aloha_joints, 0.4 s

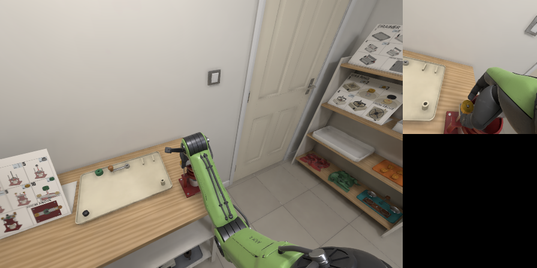R joints 28 6 103 -93 25, 608 -200 1050, 9 16 -98, 92 -39 2, 20, tips 15 23 124, 15 71 126, 7 43 71, -10 41 64. Torso joints 812. Base. Camera 127 -40 1581, 71 -36 -61, -46 -89 0
[0.495, 0.110, 1.798, -1.616, 0.445, 0.20, 0.015, 0.023, 0.124, 0.015, 0.071, 0.126, 0.007, 0.043, 0.071, -0.010, 0.041, 0.064, 0.812, 0.000, 0.000, 0.000]

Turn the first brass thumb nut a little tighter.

[0.549, 0.112, 1.834, -1.705, 0.439, 0.20, 0.015, 0.023, 0.124, 0.015, 0.071, 0.126, 0.007, 0.044, 0.074, -0.010, 0.040, 0.066, 0.812, 0.000, 0.000, 0.000]
